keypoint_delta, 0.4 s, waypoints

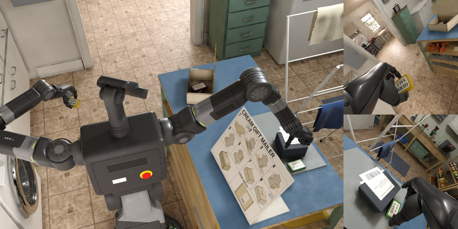R 521 1277 993, -6 100 -1, 93 6 36, 63, tips 15 -6 125, 15 100 126, 6 43 74, -10 40 66, -21 39 59. L -522 1163 1185, 7 99 8, -26 9 -96, 24, tips 16 -21 124, 16 -76 125, 6 -45 63, -10 -43 56, -22 -42 51. Base. Camera 1412, -3 73 68, 100 4 0

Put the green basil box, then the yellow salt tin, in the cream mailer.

R516488460502500502505499494t500500500i500500500m500500500r500500500l501500500 L500499500504499515496502485t502479495i502522495m500501501r500501500l500500500 B500500500
